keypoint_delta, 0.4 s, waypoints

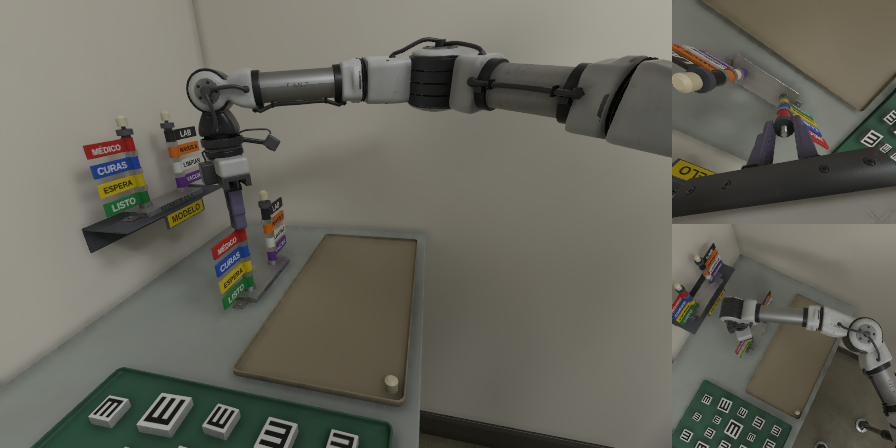R -196 216 570, 2 100 0, 51 -1 -86, 25. Camera 381, -2 38 92, 100 5 0

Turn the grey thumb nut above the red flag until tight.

R500499501516500478485500519
